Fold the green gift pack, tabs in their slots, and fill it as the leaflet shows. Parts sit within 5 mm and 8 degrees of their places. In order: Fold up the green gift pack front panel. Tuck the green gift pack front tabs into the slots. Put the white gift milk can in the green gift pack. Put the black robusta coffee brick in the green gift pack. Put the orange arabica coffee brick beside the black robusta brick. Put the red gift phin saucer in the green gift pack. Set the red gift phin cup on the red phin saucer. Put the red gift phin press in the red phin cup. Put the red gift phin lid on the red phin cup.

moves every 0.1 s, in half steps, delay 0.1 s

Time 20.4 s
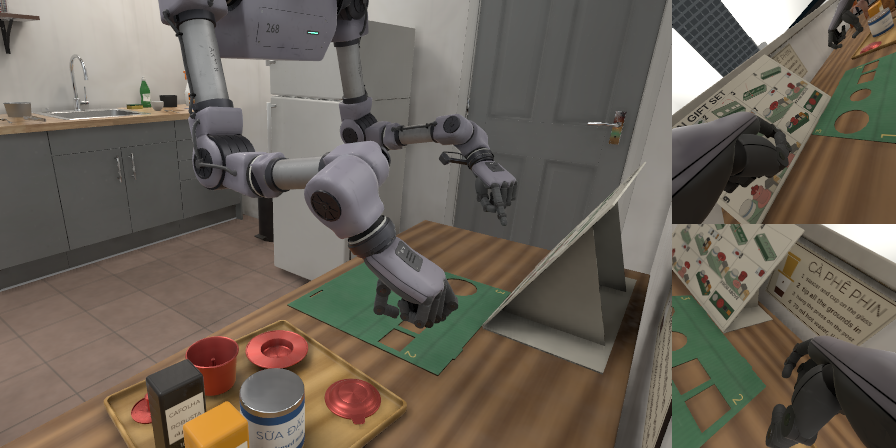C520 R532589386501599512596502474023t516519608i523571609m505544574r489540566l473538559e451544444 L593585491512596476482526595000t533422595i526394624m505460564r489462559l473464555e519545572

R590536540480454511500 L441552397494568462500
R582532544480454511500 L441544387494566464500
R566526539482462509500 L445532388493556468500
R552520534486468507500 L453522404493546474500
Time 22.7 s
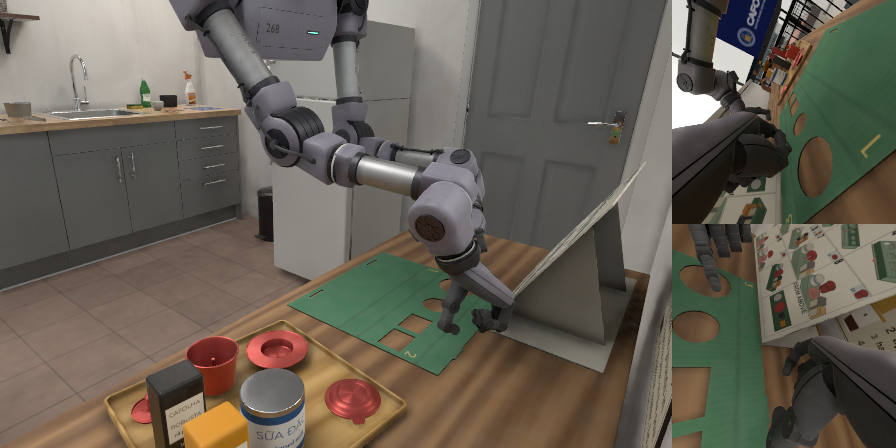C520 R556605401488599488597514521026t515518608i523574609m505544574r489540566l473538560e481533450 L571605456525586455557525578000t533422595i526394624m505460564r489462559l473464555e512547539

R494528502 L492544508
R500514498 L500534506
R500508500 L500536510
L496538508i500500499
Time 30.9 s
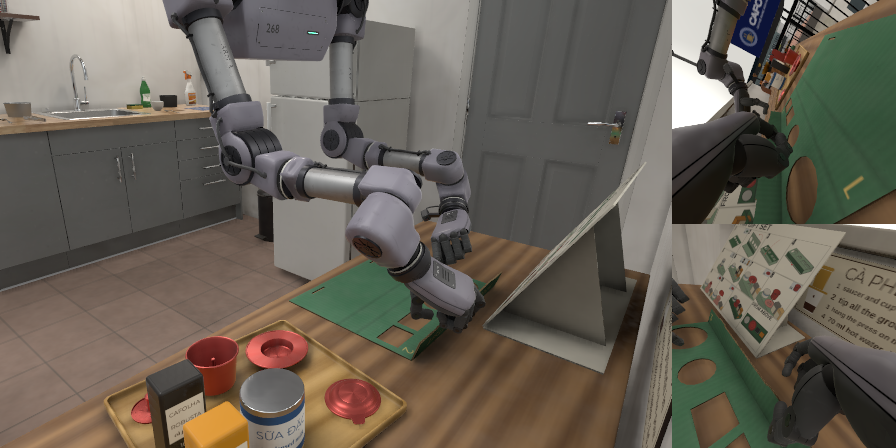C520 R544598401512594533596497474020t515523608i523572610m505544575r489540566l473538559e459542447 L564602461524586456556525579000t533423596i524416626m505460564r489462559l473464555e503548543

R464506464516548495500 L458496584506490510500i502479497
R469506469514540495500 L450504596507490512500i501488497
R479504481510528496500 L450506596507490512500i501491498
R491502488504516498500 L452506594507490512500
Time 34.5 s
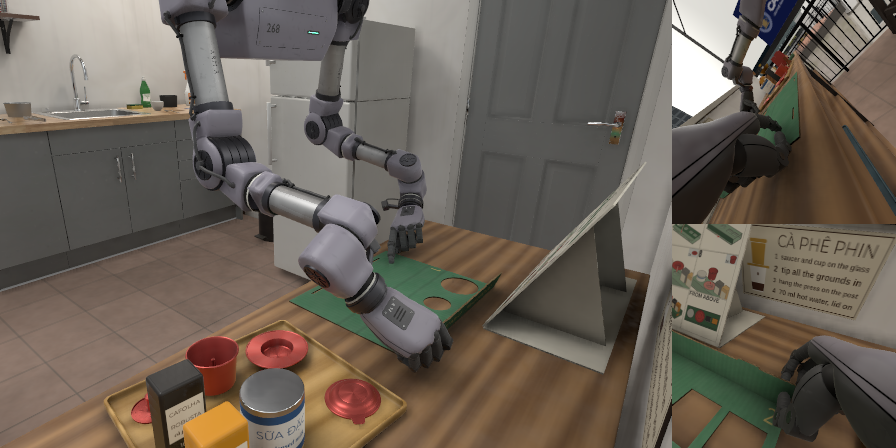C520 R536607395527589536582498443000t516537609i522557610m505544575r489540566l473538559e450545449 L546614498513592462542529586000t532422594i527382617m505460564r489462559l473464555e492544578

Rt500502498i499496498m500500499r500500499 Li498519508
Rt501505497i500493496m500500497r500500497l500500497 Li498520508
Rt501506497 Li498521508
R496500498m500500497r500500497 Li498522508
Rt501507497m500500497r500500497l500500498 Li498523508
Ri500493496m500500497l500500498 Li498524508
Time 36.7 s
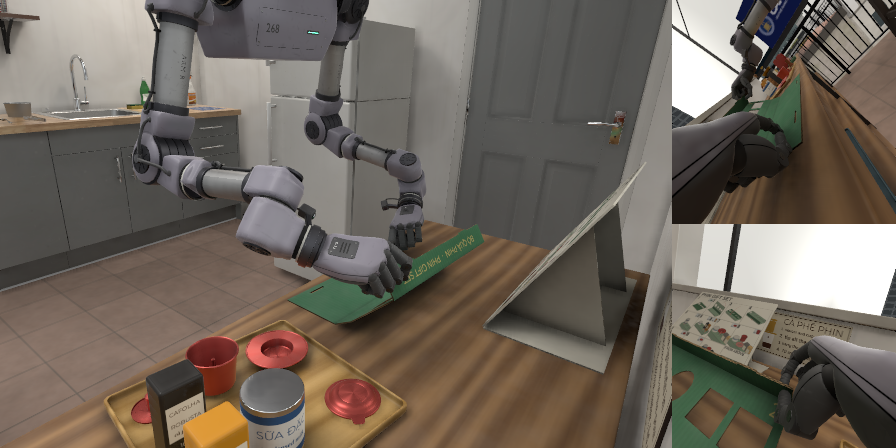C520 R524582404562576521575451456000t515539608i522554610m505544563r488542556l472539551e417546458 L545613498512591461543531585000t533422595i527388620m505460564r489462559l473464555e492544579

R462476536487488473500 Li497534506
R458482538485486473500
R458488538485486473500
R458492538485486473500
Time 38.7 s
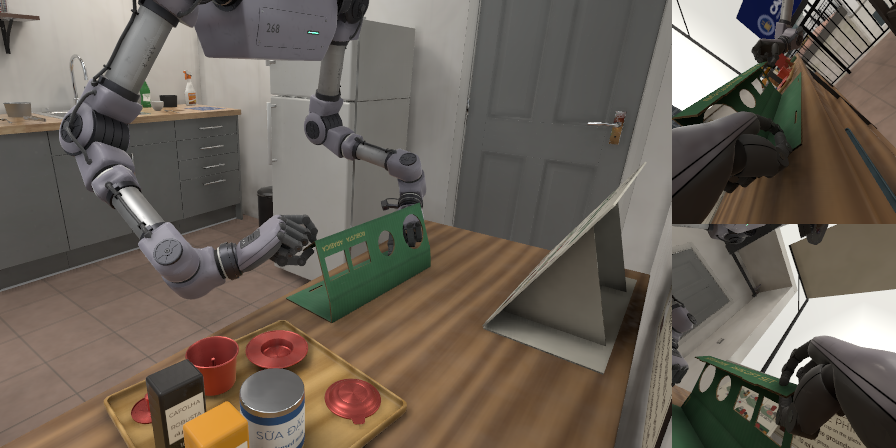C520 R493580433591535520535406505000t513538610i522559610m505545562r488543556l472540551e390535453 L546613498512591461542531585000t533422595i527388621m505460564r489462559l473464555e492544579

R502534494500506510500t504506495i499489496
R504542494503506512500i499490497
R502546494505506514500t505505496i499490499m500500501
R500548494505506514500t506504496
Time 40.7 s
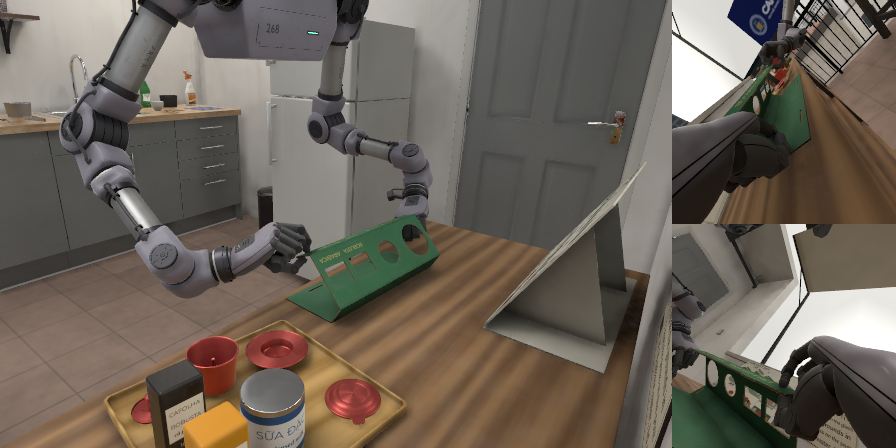C520 R489585435591539515539408504000t514536610i522556610m505544567r488541559l473539553e388534456 L551607504513593465546526585000t533423596i524419626m505460564r489462559l473464555e498542586

R490512508498500498500 L563460555i502478498
R485518515 L554442534i502475497
R481524517496500498500 L541424512502502500500i502481496
R483526517494502498500 L521422487502510500500i501490497
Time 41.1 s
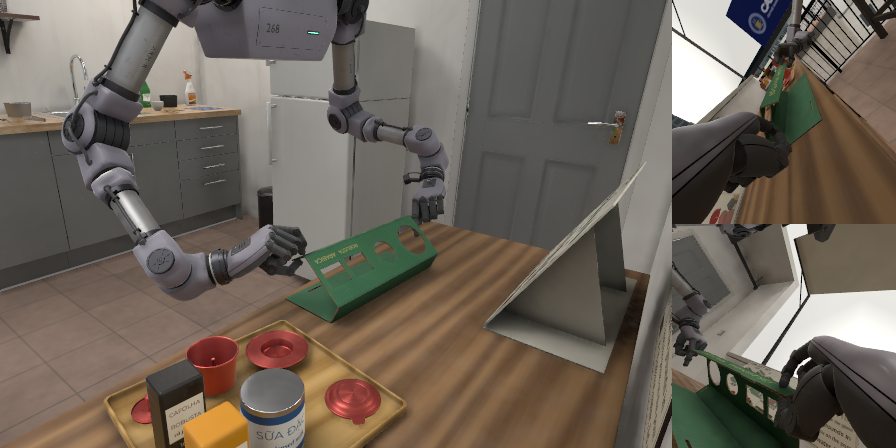C520 R486588438591538514538408505000t514535610i522555609m505544567r488541559l473539553e389535458 L563595512513593466547525585000t533422595i526395623m505460564r489462559l473464555e512535599

R487528513494504498500t501505498l500500501 L502430468502520500500
R488524509496504498500 L482444449502532502500i500497499
R492518506496502500500 L463460438504542504500
L453480432504536504500
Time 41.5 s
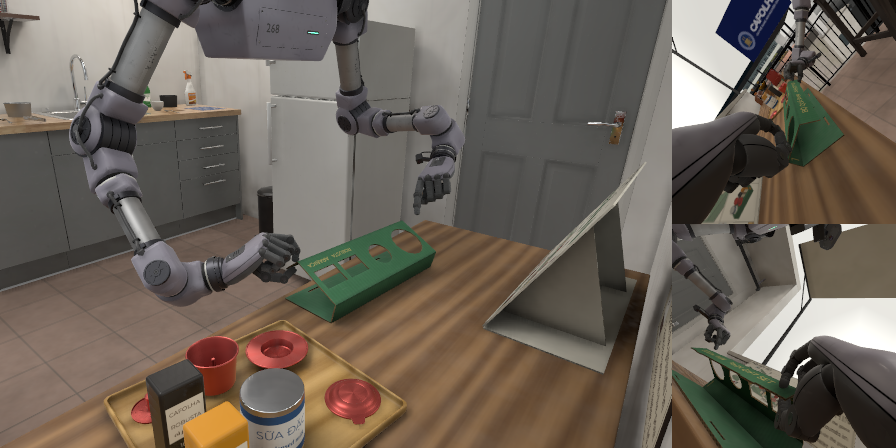C520 R484592440592537510536407508001t513534610i522555609m505544567r488541559l473539554e391536460 L559582503505594466564523573000t533422595i526390622m505460564r489462559l473464555e516540589

R498504500t502506497 L449496434502526502500
R498504500500500500500 L443512437500514502500
L445518443
L458516456
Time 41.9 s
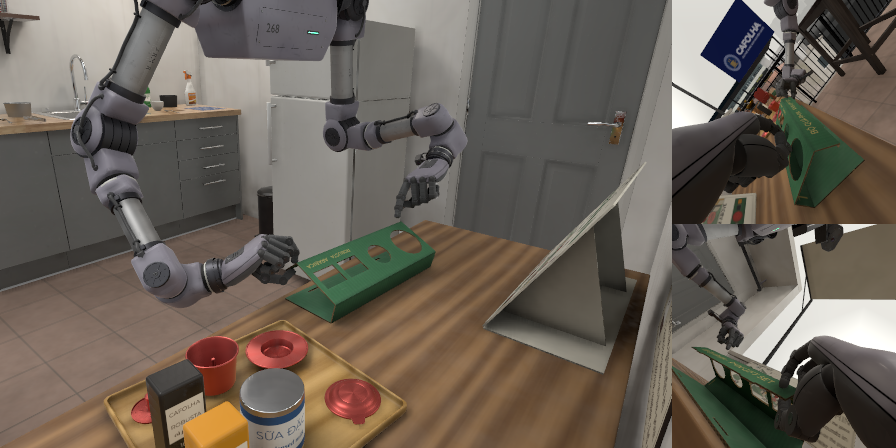C520 R484593440592537510536407508001t513534610i522555609m505544567r488541559l473539554e391536460 L548583489500594466572524565000t533422595i526390621m505460564r489462559l473464555e503548566

L471512469
L487506487
hold
hold
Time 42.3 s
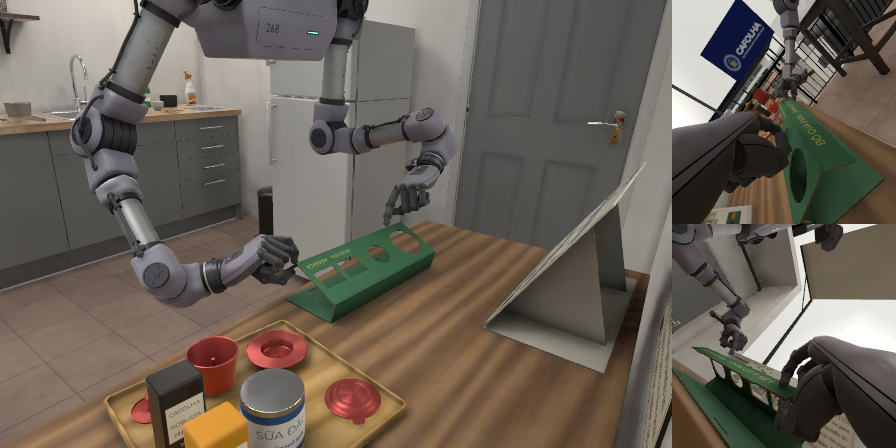C520 R484593440592537510536407508000t513534610i522555609m505544567r488541559l473539554e391536460 L544585485500594466572524565000t533422595i526390621m505460564r489462559l473464555e497548559

Rt502509495i500495498 L502508500
Rt502510495i500494497 L502516498
Rt501503499i500498499 L500524498
R500500500t500499500i500500501 L498528498500502500500
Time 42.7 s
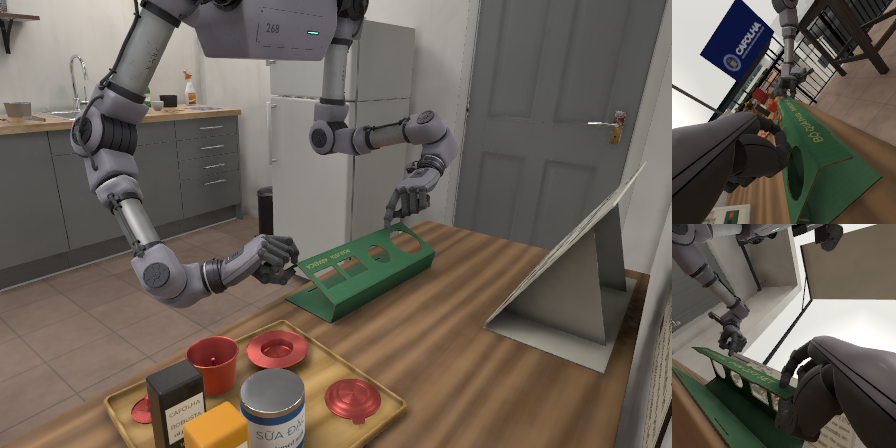C520 R484593440592537510536407508000t512534610i522555609m505544567r488541559l473539554e391536460 L544588485500594466572524565000t533422595i526390621m505460564r489462559l473464555e497548558

Ri500501500 L498522500
Rt500498500i500501500 L498514502
Ri500502500 L498508504
Rt500496500i500504501
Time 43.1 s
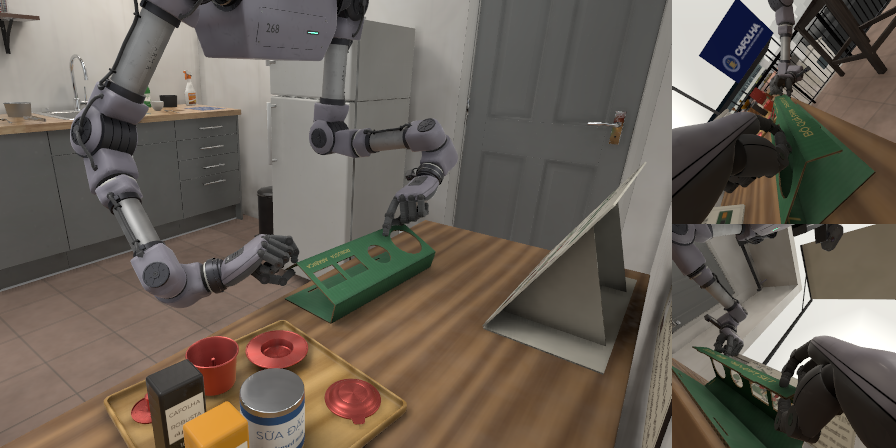C520 R484593440592537510536407508003t512532611i522557609m505544567r488541559l473539554e391536460 L544591485499594466572524565000t533422595i526389621m505460564r489462559l473464555e497548558

Rt502494499i501508500m500500502r500500502l500499502
Rt502492499i501510500m500500504r500499504l500499503 Li500501500
Rt502494498i501509500m500500505r500499505l500499504
R496500496m500500505r500499504
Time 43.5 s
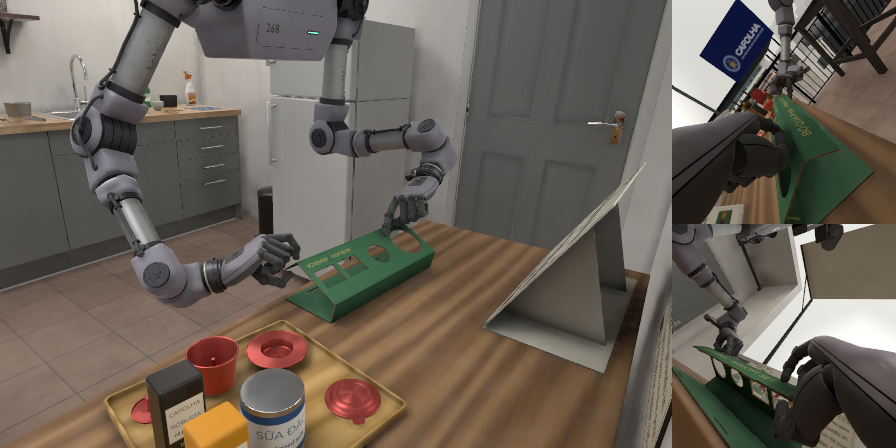C520 R484593440592537510537407508014t514526610i523565609m505544570r489540562l473538557e391536460 L544591485499594466572524565000t533422595i527389621m505460564r489462559l473464555e497548558

R487498487t501499499 L498504500
R477496475r500500502l500500501 L496506502i500502501
R471492469504494506500 L494512504
R471488471509486512500 L492518506
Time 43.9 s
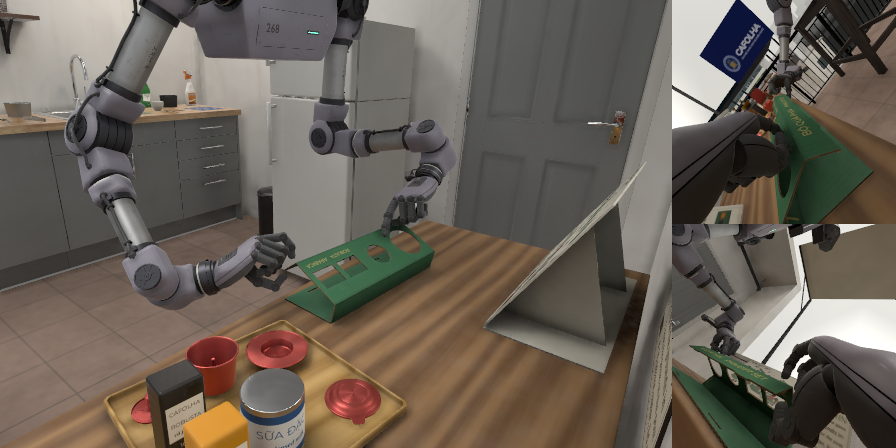C520 R480592436591539512538408508017t515524608i523569609m505544574r489540566l473538559e388534456 L543592486499594466572524565000t533422595i527389621m505460564r489462559l473464555e497548559

R479482481515476521500 L492522506i500503501
R488476495521466531500 L492522506
R496472502526462539500 L494520506i500503501
R504472508526462545500 L496516504
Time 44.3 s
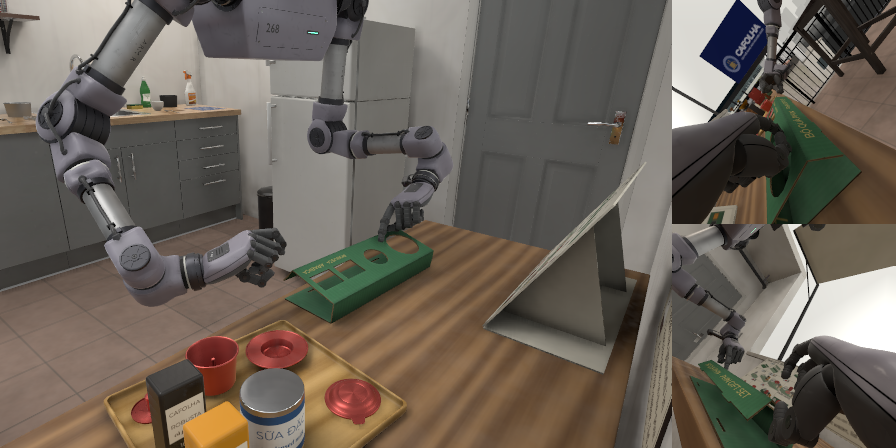C520 R476589435579551534552415506017t515524608i523569609m505544574r489540566l473538559e384529449 L542596487499594466572525564000t533422595i527389621m505460564r489462559l473464555e496548560

R519474513522472551500 Li500504501
R531476515517484557500
R539478514513498559500 Li500504502
R547482512509512558500 L500502500
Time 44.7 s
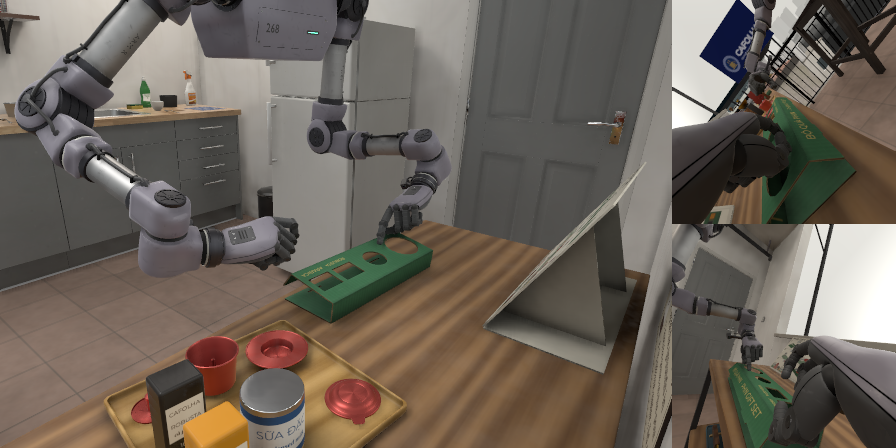C520 R479584438547569555580440506017t515524608i523569609m505544574r489540566l473538559e380525443 L541597487499594466572525565000t533422595i527389621m505460564r489462559l473464555e496548560

R550492508502526552500
R552498504498538548500
R546502498498548540500
R540508494496556532500
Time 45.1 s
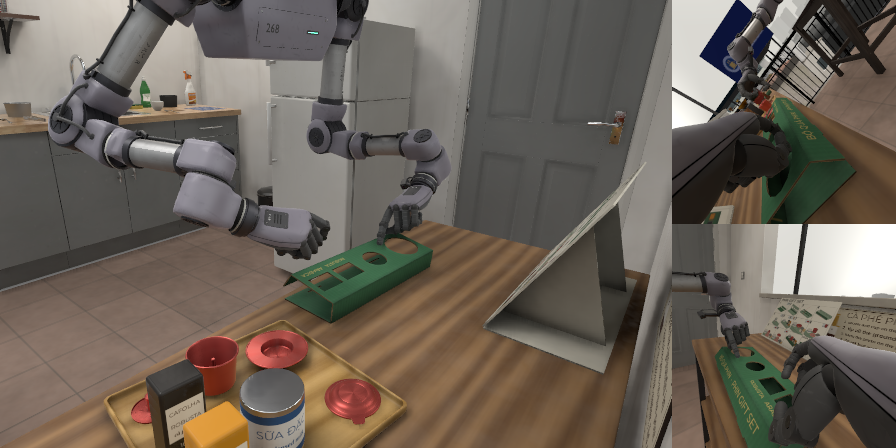C520 R491583439530583547595477480017t515524608i523569609m505544574r489540566l473538559e387534464 L541597487499594466572525565000t533422595i526390622m505460564r489462559l473464555e495548560

R532512495495560524500
R528512495495562520500
R520512497495548514500
R514510497496532510500 Li500503501
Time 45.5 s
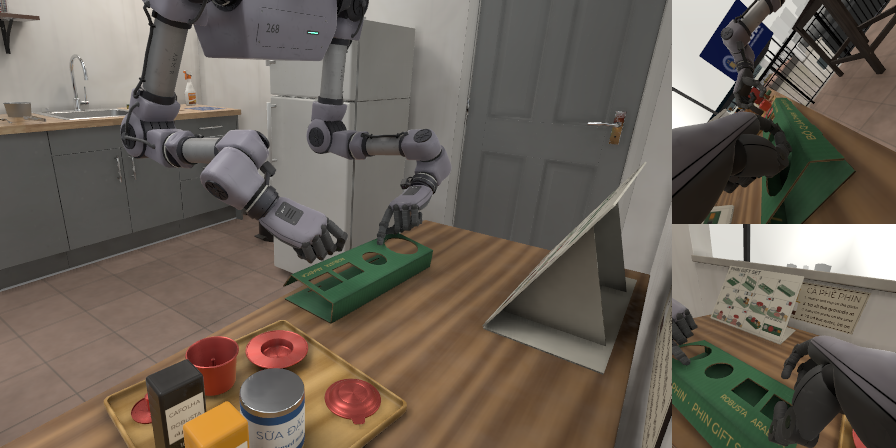C520 R497584436534588533583488446017t515524608i523569609m505544574r489540566l473538559e401539487 L541597487499594466572524565000t533422595i526390622m505460564r489462559l473464555e495548560

R506508500498516506500
hold
R500504502
Li500503500
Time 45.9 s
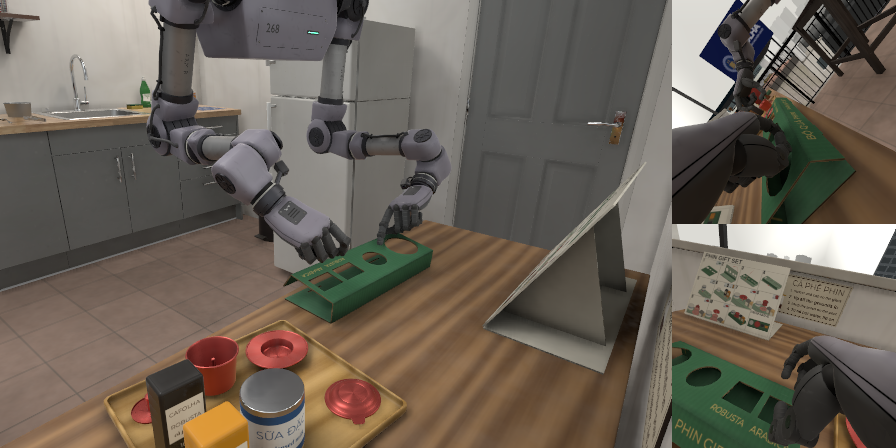C520 R498585436534590528578490438017t515524608i523569609m505544574r489540566l473538559e410539498 L541597487499594466572524565000t533422595i526390622m505460564r489462559l473464555e495548560

hold
hold
Li500504501
R502502502 Li499505502
hold
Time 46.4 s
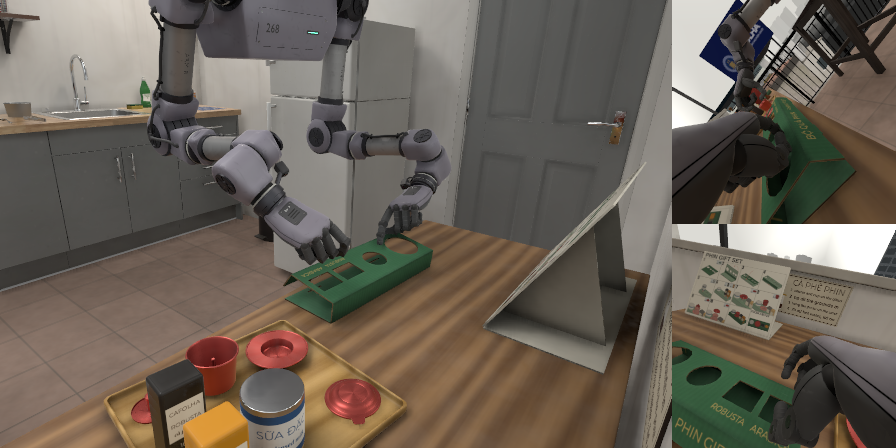C520 R498586436534590528578490438017t515524608i523569609m505544574r489540566l473538559e410539498 L541597487499594466572524565000t533422595i526390620m505460564r489462559l473464555e495548560

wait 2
Rt500499501i500502501m500500501
Rt500490509i501515505m500503510r500500504l500499501
Rt499471514i503535505m500525533r500507524l501498513
Rt499452507i505551498m500564538r497543546l497519539
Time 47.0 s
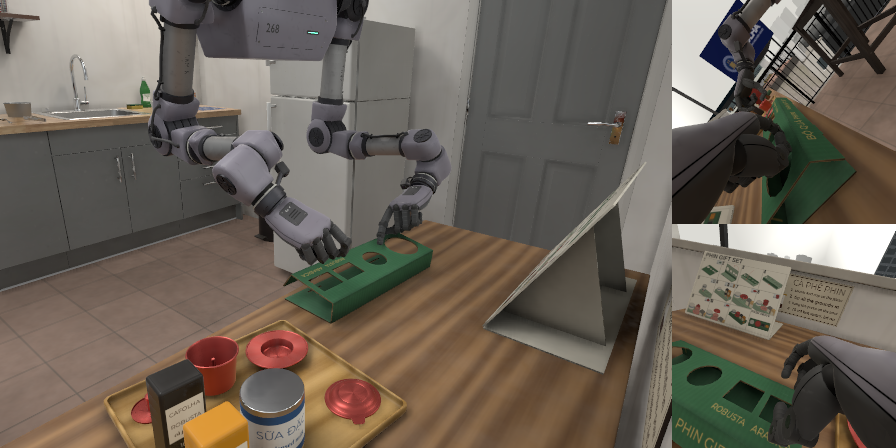C520 R498586436534590528578490438021t515522611i523573611m505544576r489540567l473538559e411539499 L541597487499594466572525565000t533422595i526390621m505460564r489462559l473464555e495548560

Rt501451492i504542493m500580522r493581536l488561540
Rt501465485i503527490r493584512l483584513 Li499505502
Ri502514493m500530493r495554491l486567488
Rm500514493r498517492
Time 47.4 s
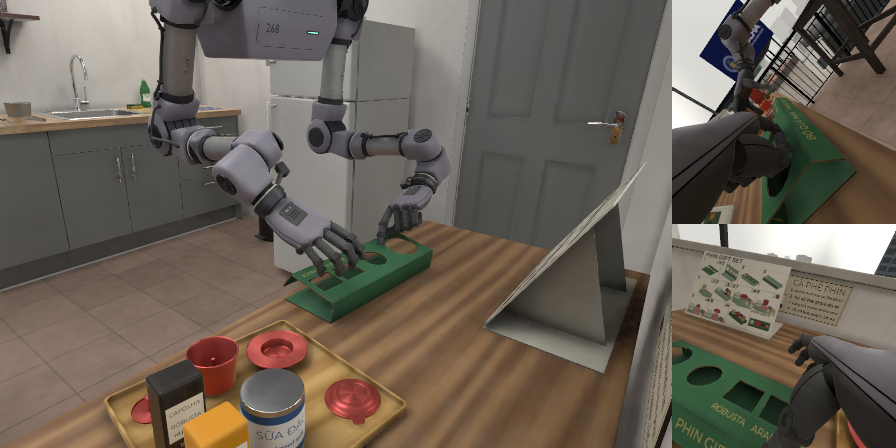C520 R498586436534590528578490438096t516473616i528625609m505620612r483611613l463590605e411539499 L541597487499594466572525565000t533422595i526390621m505460564r489462559l473464555e495548560

Rt500497496r499507495l498508491 Li500504502
hold
Ri500497502m500498502r500500501l500499501
R498512502t500503502i499494505m500495505r500496504
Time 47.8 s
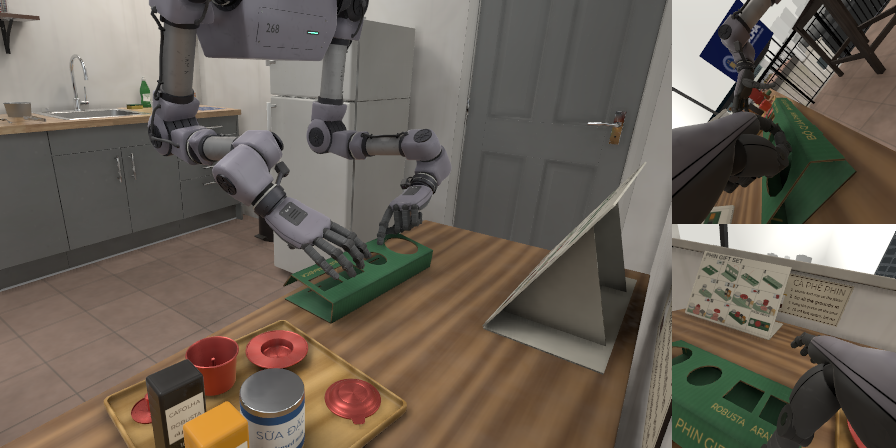C520 R498586436534590528578490438096t515462607i529632605m505633605r481632603l456620588e410539499 L541597487499594466572525565000t533422595i526390622m505460564r489462559l473464555e495548560

R496526502i499494505m500495505r501495505
R496540504500500502500t500504502i499495504m500495504r501495504 Li500503501
R494552504t500505503i499495504m500495504r500495504l500501499
R496550504t500501501i500501500m500499500
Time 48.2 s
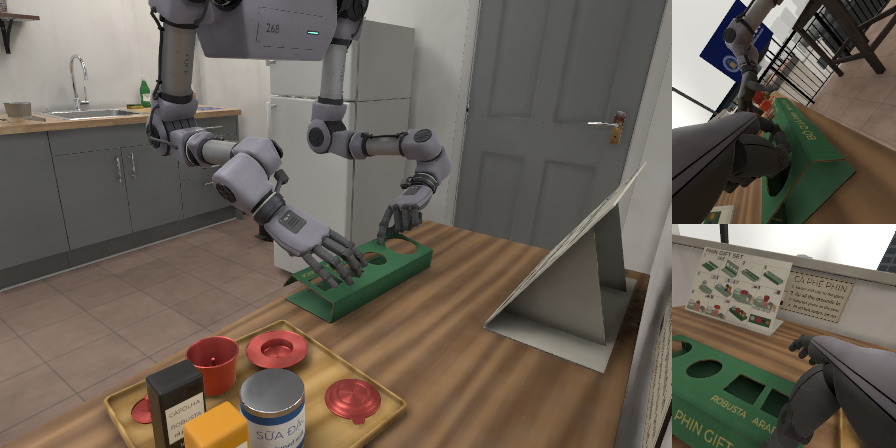C520 R498592437533590528578491438096t515466609i528626610m505627611r482626608l457617592e410539498 L541597487499594466572524565000t533422595i526390622m505460564r489462559l473464555e495548560

R498540500t500507504i500497502m500497501
R500528500t500501501i500500501m500499501
R500518500t500504503i500497502m500499501
R500508500t500504503i500497502m500499501r500496503l501497503
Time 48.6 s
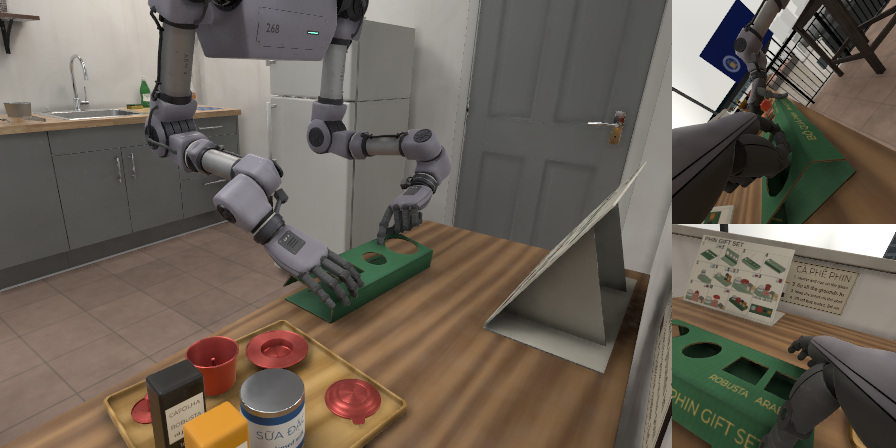C520 R497600437533590528578491438096t515470612i528624612m505624613r482623610l457617591e410540496 L541597487499594466572524565000t533422595i526391622m505460564r489462559l473464555e495548560

Rt500500501i500499501r500501500l500501499
Rr500501499
Rt499498498i500498501m500498502r500498501l501497502 Li500502500
Ri499494505m500495505r501493505l502493506
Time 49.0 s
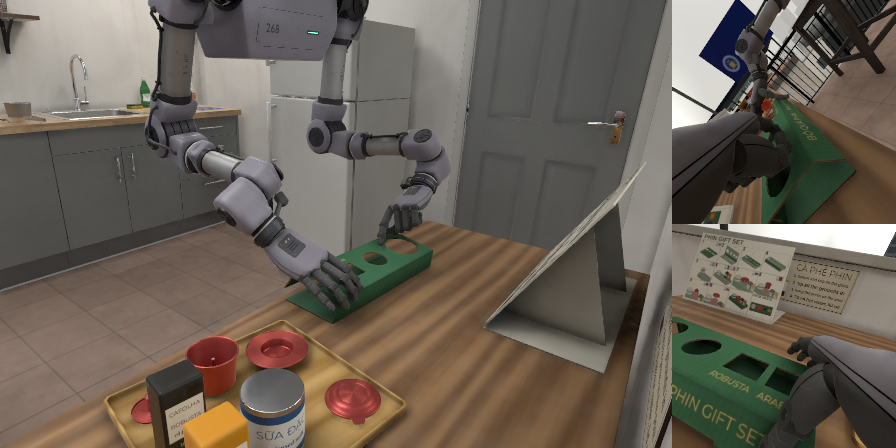C520 R497601437533590528578491438096t515470613i528622614m505623614r482623611l457616592e410540496 L541597487499594466572524565000t533422595i526391622m505460564r489462559l473464555e495548560

Ri499491506m500492507r501490507l502490508 Li500501500
Ri499490507m500489507r501493505l501496503
Rt500506505i500499500m500500499r500499500l499502498
R498502502t500508506i500501498r500499500
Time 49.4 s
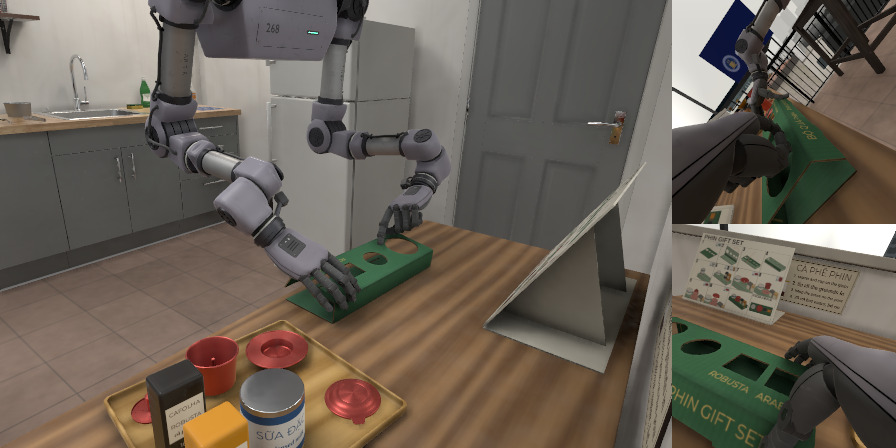C520 R497601437534590528578490438096t515469611i527613620m505617620r483616616l460605601e410540496 L541597487499594466572524565000t533422595i526390621m505460564r489462559l473464555e495548560

Rt500511508i500498500m500499499l499502498
Rt499511505m500496501r500499500l500500499
Rt499509504i500496502
Rt500509504i500496502m500496502r500499501
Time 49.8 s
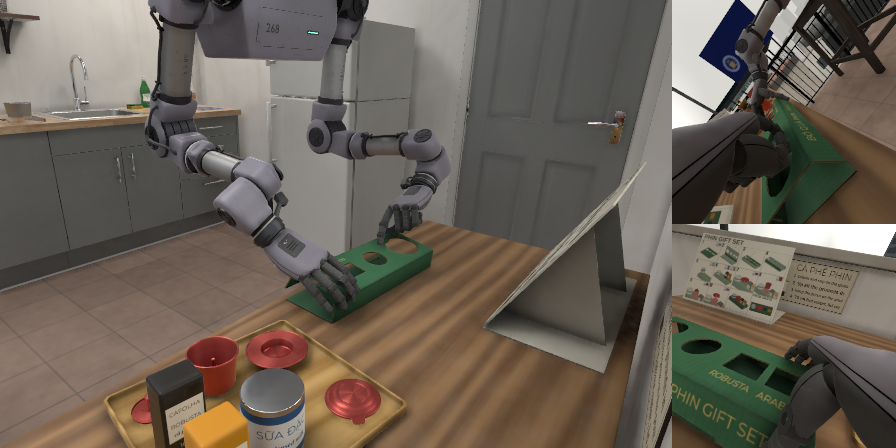C520 R497601437533590528578490438096t515478618i527613619m505618618r483616615l460605602e410540496 L541597487499594466572524565000t533422595i526390621m505460564r489462559l473464555e495548560

Rt500508503i500495502m500495502
Rt501508503i500495502r500498501
Ri500495502m500494502r500496502l499502498 Li500501501
Rt501507502i500494502r500495502
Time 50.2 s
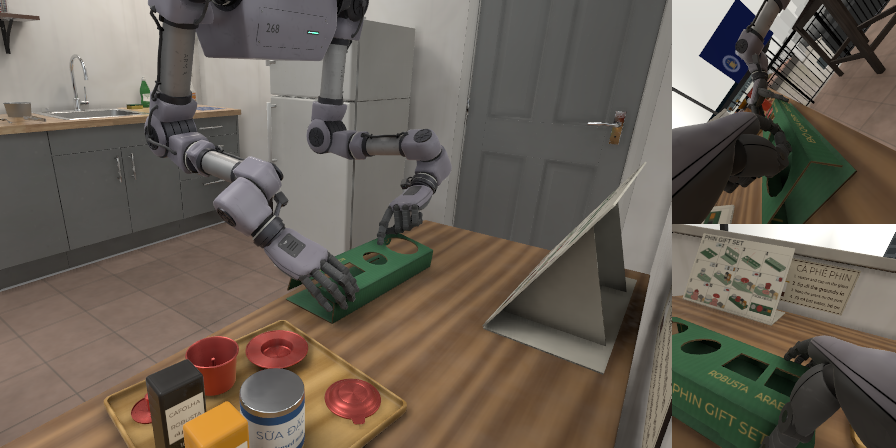C520 R497601437534590528578490438096t515483621i527611620m505617619r483615616l460604602e410540496 L541597487499594466572524565000t533422595i526390621m505460564r489462559l473464555e495548560

Rt501508503i500494502m500494502
Rt501509503i500493502
Rt500515503i500489504m500490504l500501500
Rt500516503m500489504r500496501l500499501
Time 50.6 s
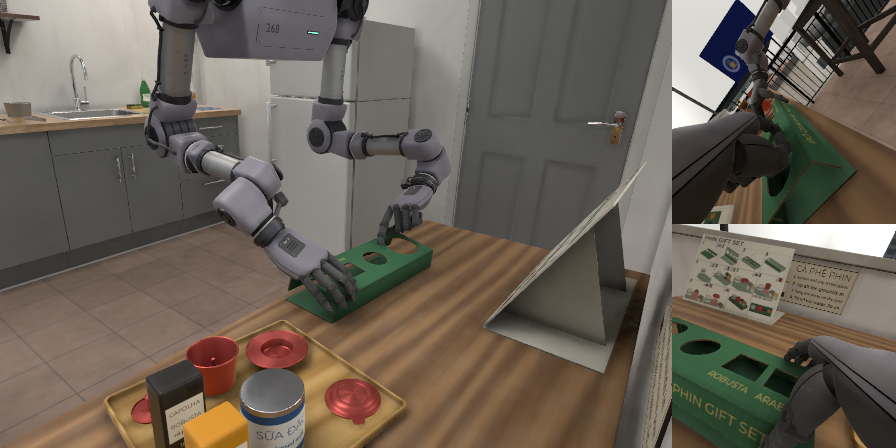C520 R497601437534590528578490438096t515484621i526610621m505616619r483614617l460603603e409540496 L541597487499594466572524565000t533422595i526390622m505460564r489462559l473464555e496548560

Rt500516503i500488505r500496502 Li500501500
Rt500515503i500488504m500489503r500496502
Rt500516503i500487504m500488503r500496502
Rt500516503i500487504r500494502 Li500502501
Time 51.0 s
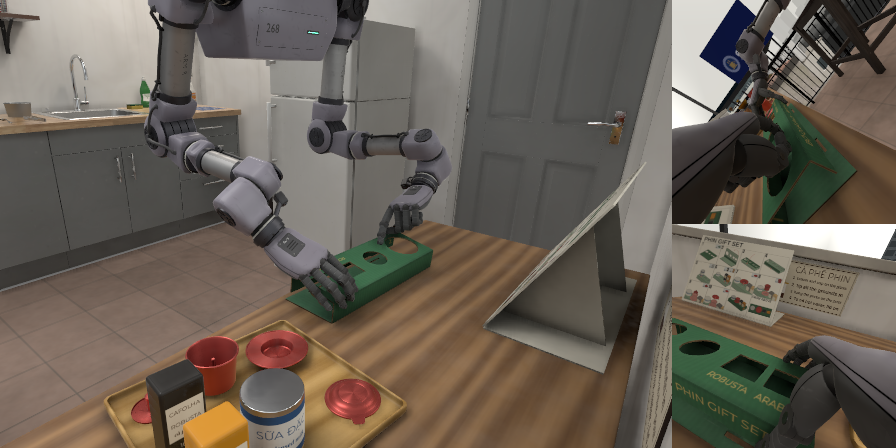C520 R497600437535590527578489438096t515490622i526608623m505614621r483612618l460601604e409540496 L541597487499594466572525564000t533422595i527389621m505460564r489462559l473464555e496548560

Rt500511502i500491503m500491503r500495502l500499500
Rt500505501i500494502m500492502r499498501
R498500502500500500500t500503501i501495502m500493502r499498501
Ri501495502r499497501l499503499
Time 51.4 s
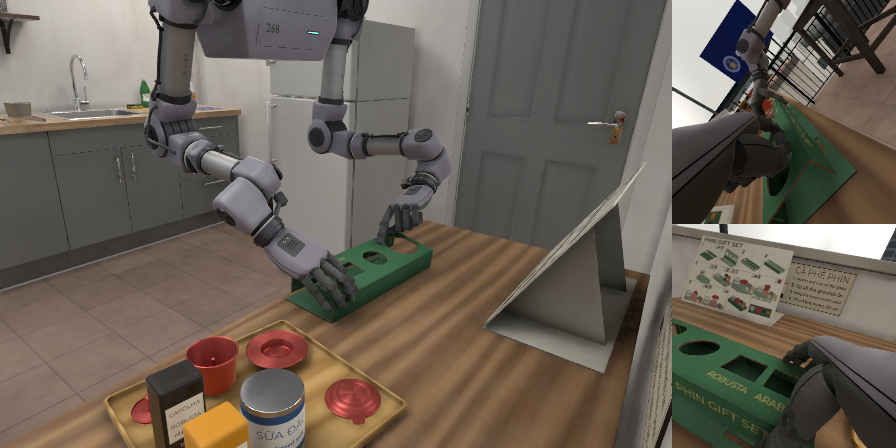C520 R497600437535590527577488438096t515490622i526608623m505614622r483613618l461598605e409539496 L541597487499594466572525564000t533422595i527389621m505460564r489462559l473464555e496548561

Ri501495502r499496501 Li500503501
Rt500506501i501493502m500491502r499496501l500502499
Ri501494502m500492502r499497501
Rt500502501i500498501m500497501r500499501
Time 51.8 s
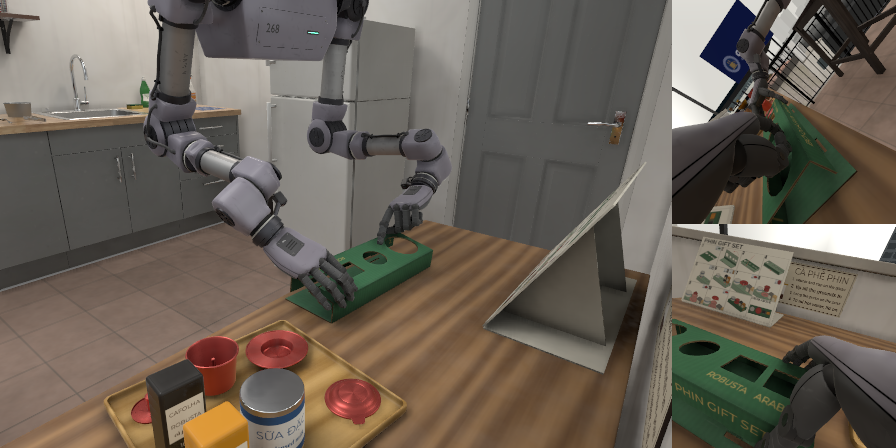C520 R497600437536590527577488438096t516489622i526607623m505614622r483612618l461600604e409539497 L541597487499594466572525564000t533422595i526389621m505460564r489462559l473464555e496548560

Rt500499500i500501500m500501500r500501500
Rt500498499l500501500
Ri500501499m500501499r500501499l500501499
Rt500500499i500502499l500502499
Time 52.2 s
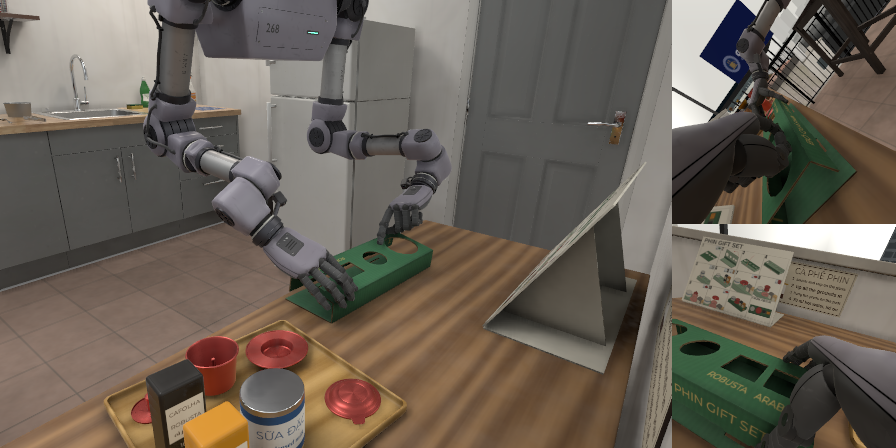C520 R497600437535590527577488438096t516486621i526609623m505616622r483614618l461600604e409539497 L541597487499594466572525565000t533422595i526390621m505460564r489462559l473464555e496548560

Rt500499499i500503498m500501498r500502498l499503498
Rt500499499i500502498m500501498l499505497
hold
Rm500501499 Li500503501
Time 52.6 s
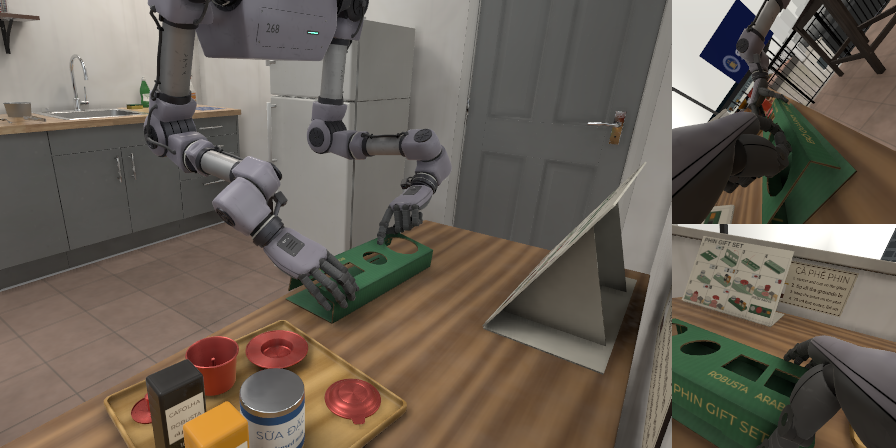C520 R497600437535590527577489438096t516484620i527611621m505618619r483616616l461601604e409539496 L541597487499594466572524565000t533422595i526390621m505460564r489462559l473464555e496548560

L498502500
R500502500t499496499i500501500m500497502r500498501l498507495 L496504502
R500506502500498500500t499499500m500498501r501495503l499505496 L496506504
R498508502498498498500t499505502i500497501m500497501r501493504l499503498 L494506506502498498500
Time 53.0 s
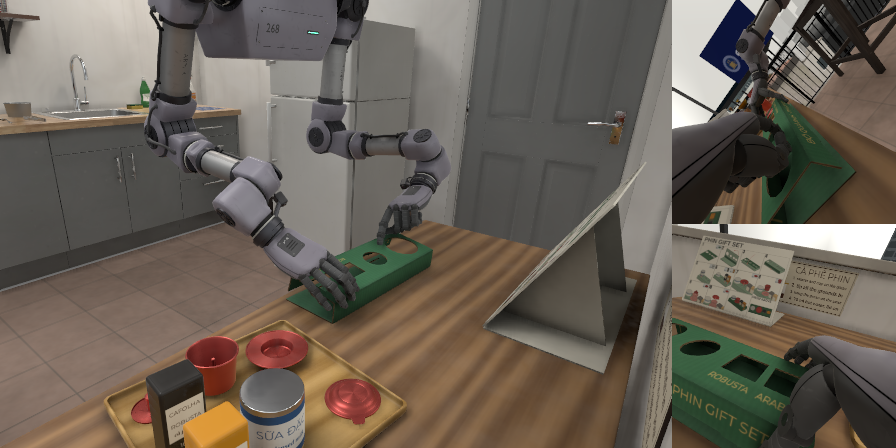C520 R497601437535590527578489438096t516482620i527612621m505617620r483616616l460603603e409539496 L541598487499594466572524565000t533422595i526390621m505460564r489462559l473464555e495548561

R498508502496500496500t500511503i500495501m500497500 L494506506i500502500
R496508502494500494500t500508502i500496501r499500500 L492506506
R498508504494500492500r500499500l500501499 L494506506
R498508502494500492500t500507502i500495502m500497501 L494506506i500503501
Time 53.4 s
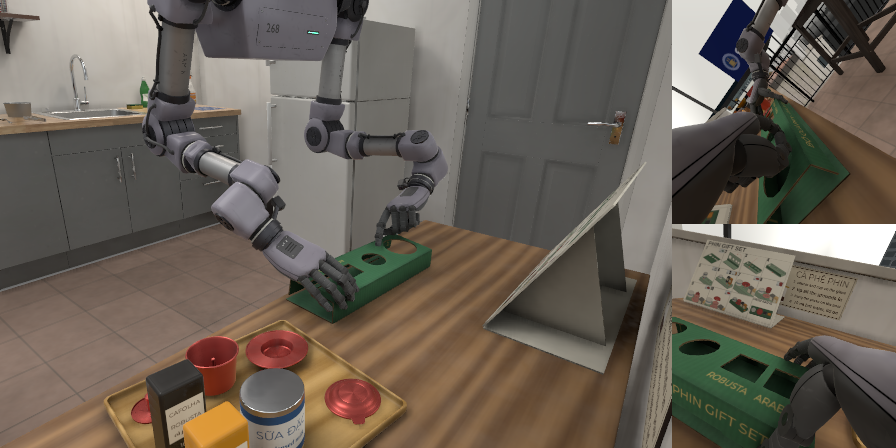C520 R497602437538589524577484439096t515485620i527611620m505615620r483613618l460603603e408539497 L540599488500594466572524566000t533422595i526391621m505460564r489462559l473464555e494547561

R498506502496500494500t500509503i500494503 L494506506i500501501
R498504502496500496500t500507502
Rt500505502i500496502
R500504500t500503501i500497501m500498501r500501500
